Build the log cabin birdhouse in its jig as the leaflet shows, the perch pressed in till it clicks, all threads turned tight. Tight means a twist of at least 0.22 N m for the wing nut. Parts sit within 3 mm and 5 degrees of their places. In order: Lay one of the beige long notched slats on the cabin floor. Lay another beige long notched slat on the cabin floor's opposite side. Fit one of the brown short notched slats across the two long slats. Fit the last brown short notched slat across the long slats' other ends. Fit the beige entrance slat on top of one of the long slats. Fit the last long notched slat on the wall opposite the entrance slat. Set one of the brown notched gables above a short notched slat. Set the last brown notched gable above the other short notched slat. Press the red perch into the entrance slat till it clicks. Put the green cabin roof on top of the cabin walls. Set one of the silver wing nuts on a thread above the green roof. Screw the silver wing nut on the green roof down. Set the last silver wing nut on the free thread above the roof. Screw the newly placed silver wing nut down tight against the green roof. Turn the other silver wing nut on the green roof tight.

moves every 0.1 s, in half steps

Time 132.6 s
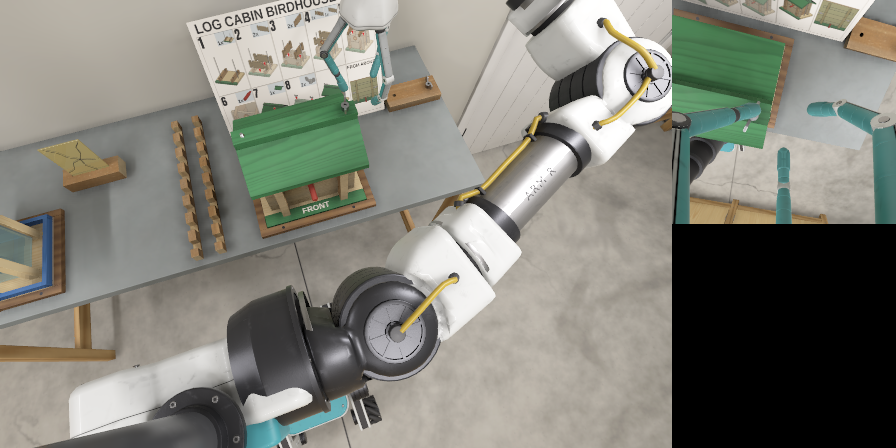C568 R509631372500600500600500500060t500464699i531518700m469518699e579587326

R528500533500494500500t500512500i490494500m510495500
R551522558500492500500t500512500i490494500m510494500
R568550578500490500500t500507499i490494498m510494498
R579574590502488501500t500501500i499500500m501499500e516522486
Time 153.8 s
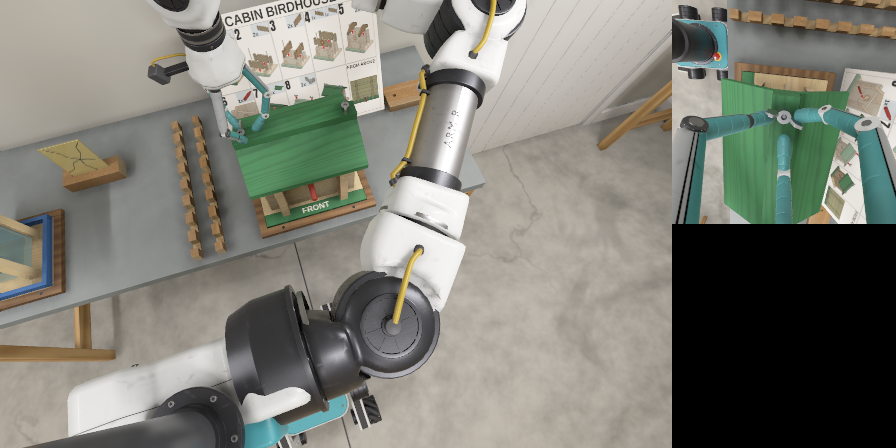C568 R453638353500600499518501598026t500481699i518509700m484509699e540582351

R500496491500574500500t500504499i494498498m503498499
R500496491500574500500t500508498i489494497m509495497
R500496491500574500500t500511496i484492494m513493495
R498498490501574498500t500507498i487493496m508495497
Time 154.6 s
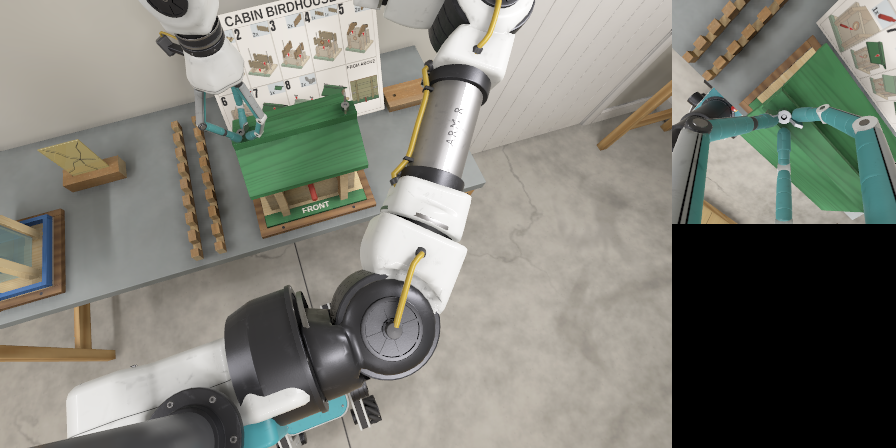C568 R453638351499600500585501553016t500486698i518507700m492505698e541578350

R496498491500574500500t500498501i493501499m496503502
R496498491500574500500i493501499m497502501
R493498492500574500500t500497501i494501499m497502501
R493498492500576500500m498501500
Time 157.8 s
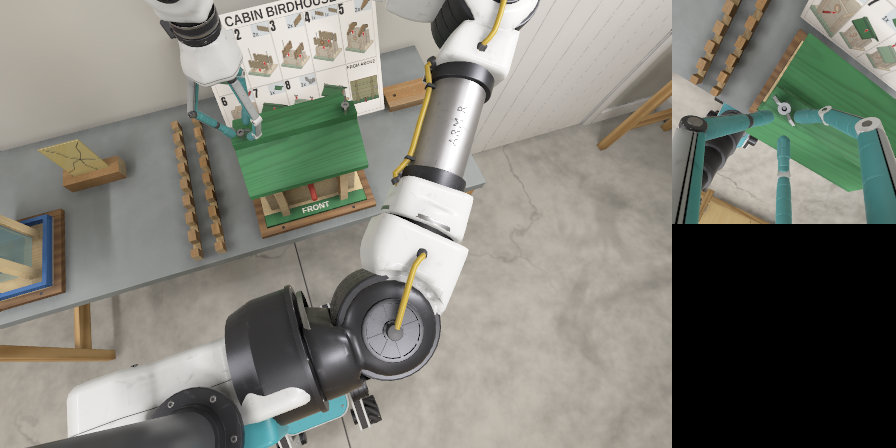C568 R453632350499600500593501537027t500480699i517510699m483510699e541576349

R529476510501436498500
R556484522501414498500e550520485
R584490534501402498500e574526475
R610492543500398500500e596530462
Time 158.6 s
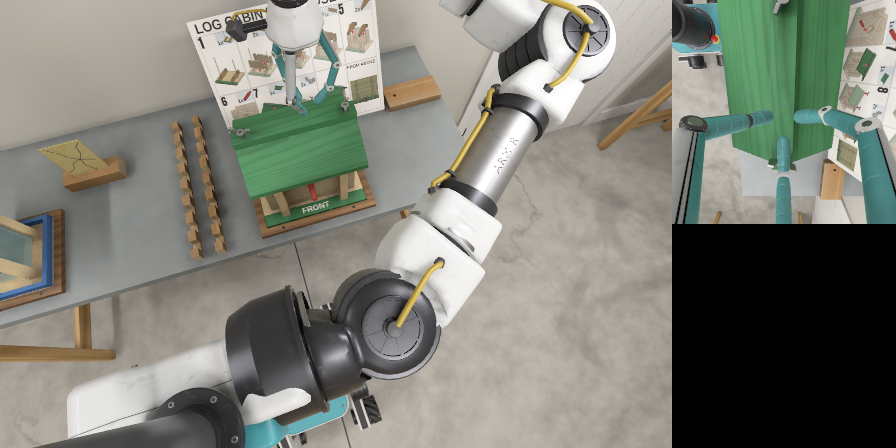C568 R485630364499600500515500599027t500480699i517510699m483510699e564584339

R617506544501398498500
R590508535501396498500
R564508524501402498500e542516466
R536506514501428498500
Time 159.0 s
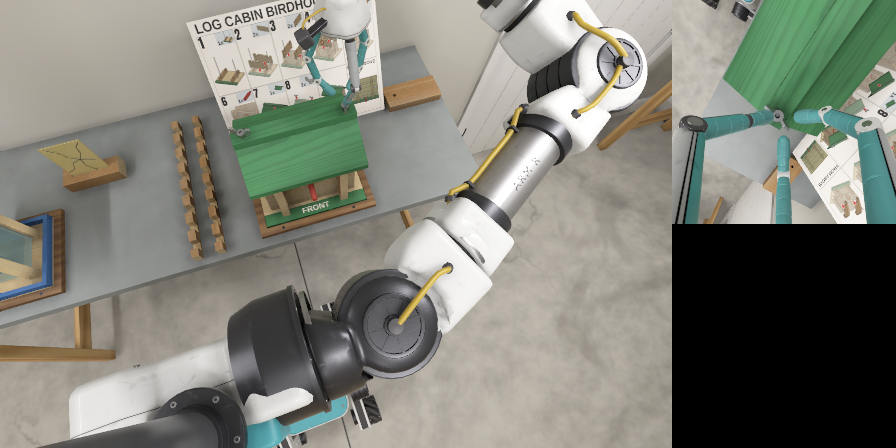C568 R500632369499600500460500592027t500480699i517510699m483510699e574589332

hold
hold
R499498497
hold
hold
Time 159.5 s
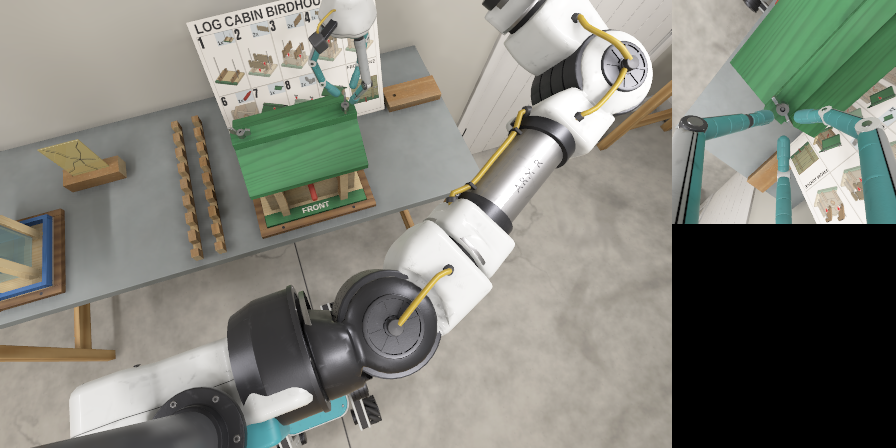C568 R502632370500600500450500587027t500480699i517510699m483510699e575589331

R501508494502514501500
R502518492502524501500
R502526492502524501500
R501526494500518500500
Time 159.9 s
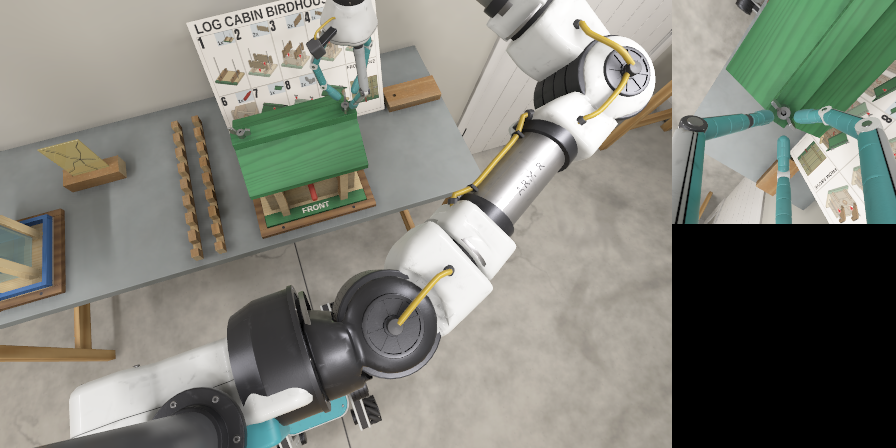C568 R502635369500600501459499591027t500480699i517510699m483510699e576590330

R501520494500530500500
R503510495500550500500
R504504493500572500500
R503498490500584500500
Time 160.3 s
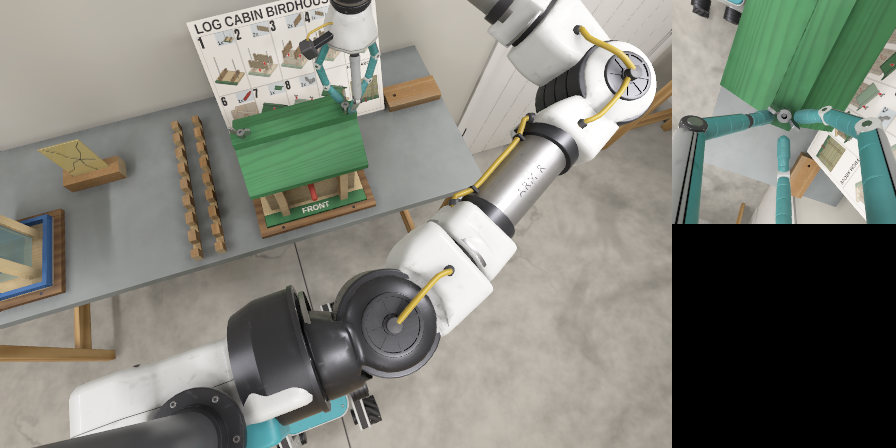C568 R503637369500600500481500598027t500480699i517510699m483510699e577591329

R503498490500586500500
R501498489500582500500e507494490
R503498490500578500500e507494490
R500498491500576500500
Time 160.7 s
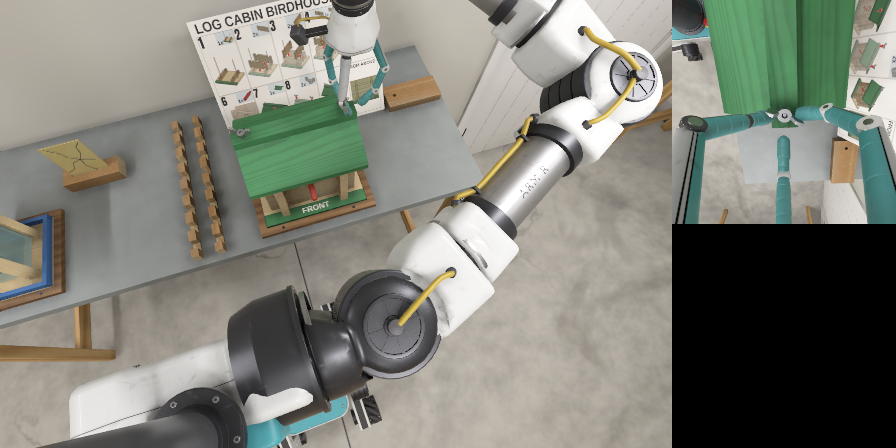C568 R503638368500600500533500595029t500481699i521509700m483510699e578590328

R498498490501574498500
R497498492501574498500i495501499
R497498492500574500500i494501499
R496498491500574500500i493502499
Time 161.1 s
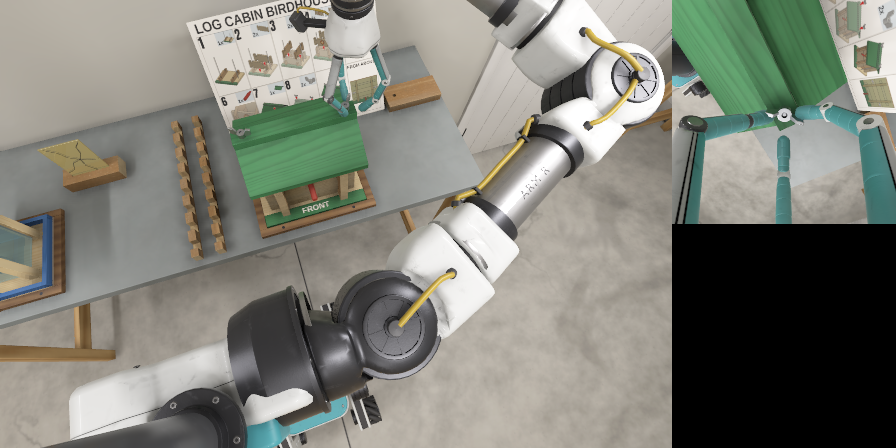C568 R503638366500600500568500573029t500480699i521509700m483510699e578590328

R496498491500576500500t500499501i492502499
R496498491500572500500i491502499
R495498493500560500500i490502498
R496498495500546500500i489502498
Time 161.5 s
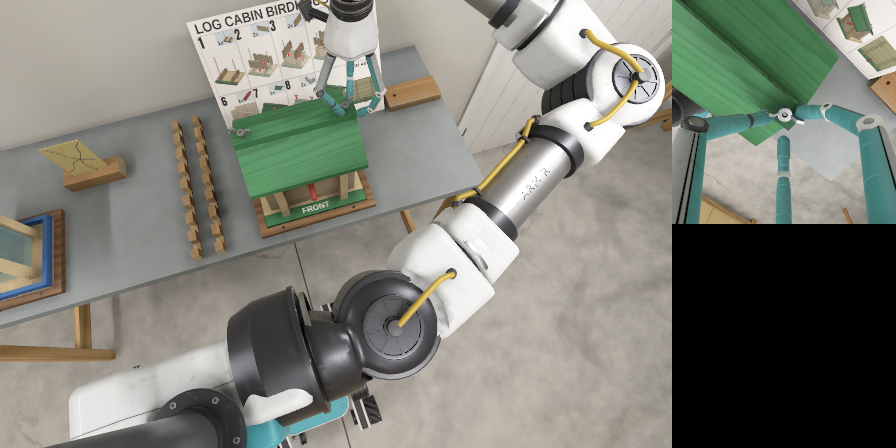C568 R503637365500600500589500547029t500481700i522509700m483510699e578591327

R497498496500534500500t500499500i488502498
R497498496498528499500i487503498
R497498496498526499500i486503498
R497498496498526499500i485503497
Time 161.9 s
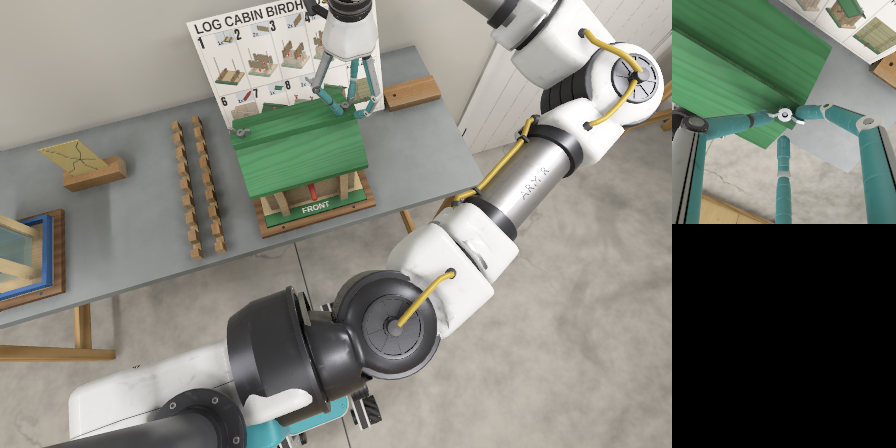C568 R503637365500600500596500529029t500481700i522509701m483510699e578591328

R497498496500526500500i484503497
R497498496500526500500t500498500e505498494
R497498496500528500500i483503496
R497498496500528500500i482503496
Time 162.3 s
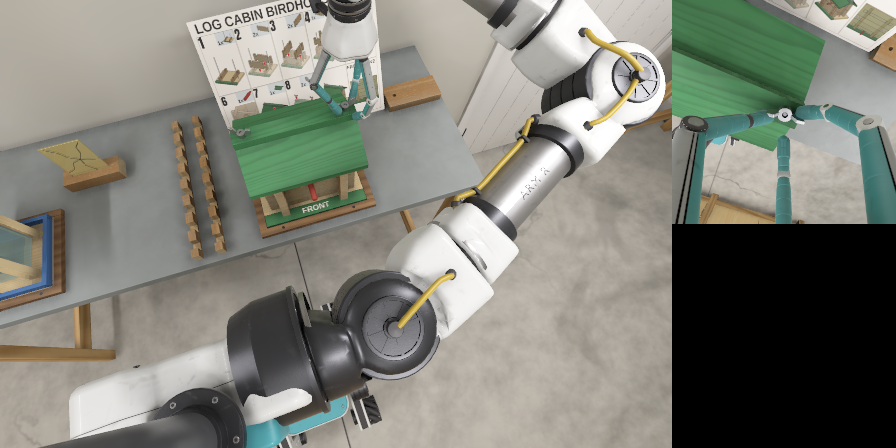C568 R502637365500600500599500515029t500480699i522509700m483510699e578590327

R497498496500528500500i481503495
R499498497500494500500i481503495
Ri480503495
Ri480503495
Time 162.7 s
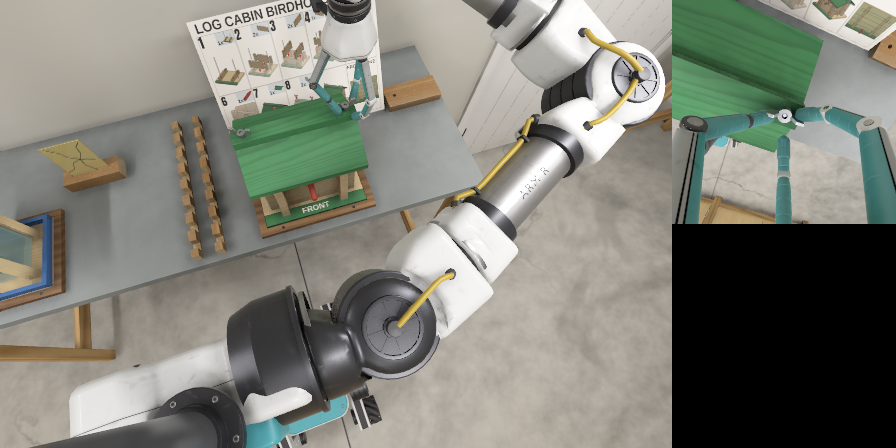C568 R502638365500600500599500516028t500480699i519510700m483510699e578590327

Ri480503495
Rt500498500
R502496496500482500500t500492500i486505496m495503500
R504496497500442500500t500485500i492509497m490506501
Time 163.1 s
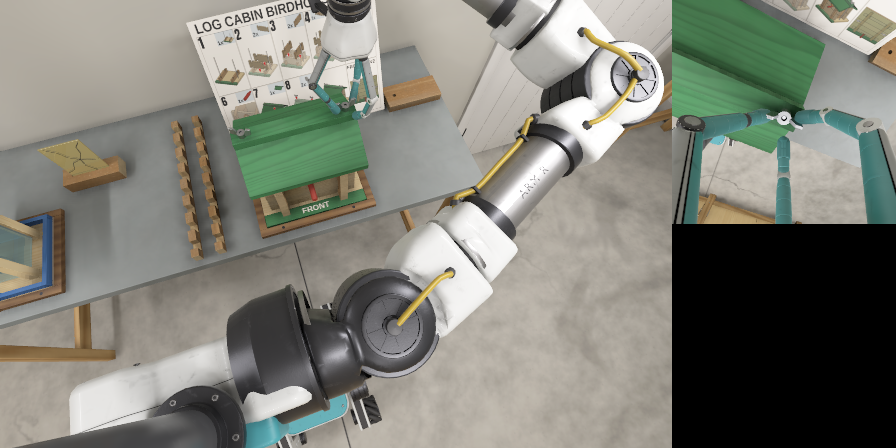C568 R502638365500600500598500522032t500476699i516511699m480511699e578590327

R507494499500404500500t500479499i501512497m486508500
R508492502500384500500t500476499i509515498m486509500
R504488505500388500500t500491500i512513500e501500498
R502480505500414500500t500501501i517501503m495503500
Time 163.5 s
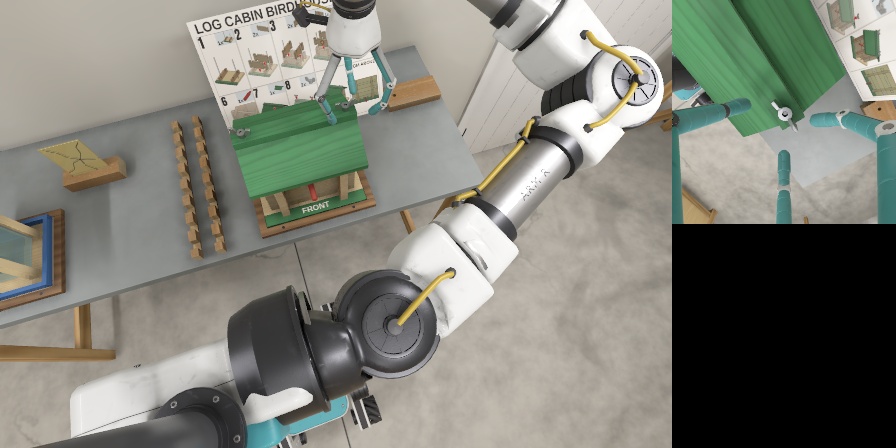C568 R504637366499600500573500568069t500452699i523527697m466520699e579591327

R498470504501444498500i512495503
R498462499501470498500i508492501
R497456496t500501500i503496500
R499448493500496500500
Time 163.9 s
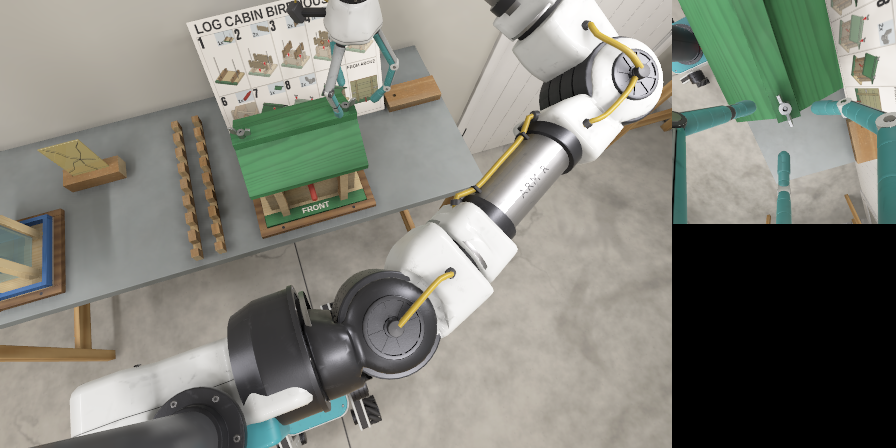C568 R504631367500600500554500584070t500458700i535520699m464520699e577589328

R503442481
R510438458
R518442430
R526456405e537496458
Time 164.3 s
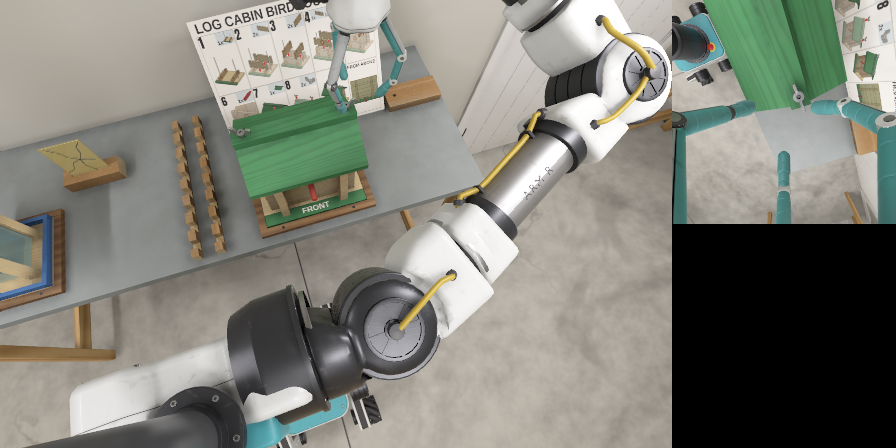C568 R505622360500600500553500585070t500458700i535520699m464520699e578587327

R528468397e544494449
R525480407e542496449
R517486432e530500464
R508492462e518504478
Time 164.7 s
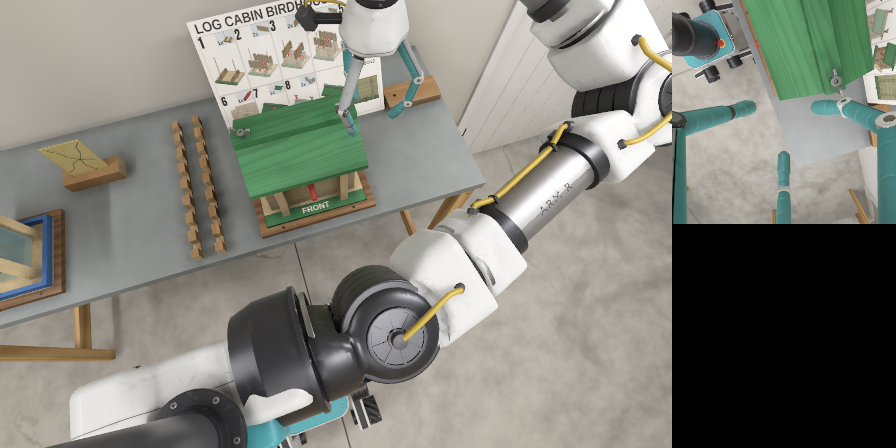C568 R510619346500600501553499585070t500458700i535520699m464520699e584586320

Re511504488
hold
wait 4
R500498496
hold
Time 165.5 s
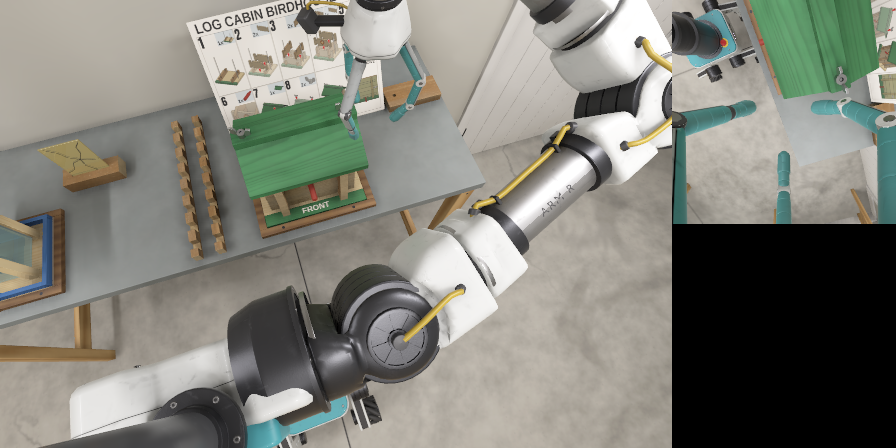C568 R510618345500600500554500584070t500458700i535520699m464520699e584586319

hold
hold
hold
hold
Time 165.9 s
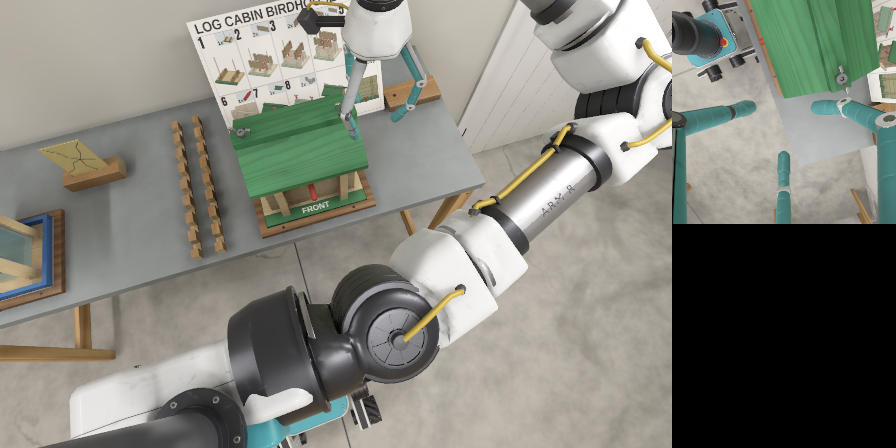C568 R510618345500600500553500584070t500458700i535520699m464520699e584586319

hold
hold
hold
hold
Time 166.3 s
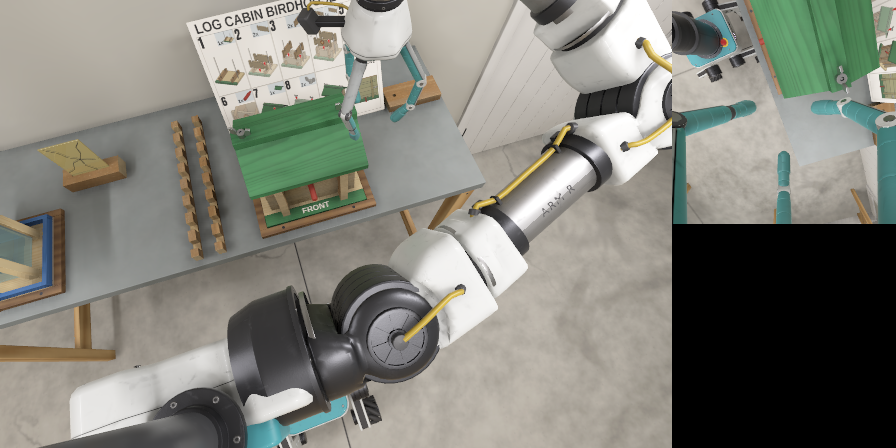C568 R510619345500600500553500584070t500458700i535520699m464520699e584586319

done
